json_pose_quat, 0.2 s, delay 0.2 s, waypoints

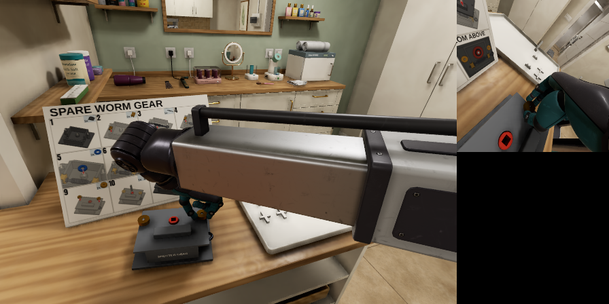R 348 544 910, 0 0 -100, 40 -92 0, 17, tips 14 29 122, 24 62 123, 5 61 123, -8 28 64, -17 31 56. Base. Camera -37 476 1297, 87 3 -50, 6 -100 4
{"arm": {"position": [0.348, 0.544, 0.910], "rotation": [0.001, -0.979, -0.205, -0.002], "gripper": 0.017, "thumb": [0.014, 0.029, 0.122], "index": [0.024, 0.062, 0.123], "middle": [0.005, 0.061, 0.123], "ring": [-0.008, 0.028, 0.064], "little": [-0.017, 0.031, 0.056]}, "base": [0.000, 0.000, 0.000]}

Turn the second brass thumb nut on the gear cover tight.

{"arm": {"position": [0.348, 0.545, 0.910], "rotation": [-0.001, -0.978, -0.207, -0.002], "gripper": 0.003, "thumb": [0.015, 0.031, 0.121], "index": [0.023, 0.061, 0.123], "middle": [0.005, 0.059, 0.122], "ring": [-0.009, 0.029, 0.062], "little": [-0.017, 0.031, 0.057]}}
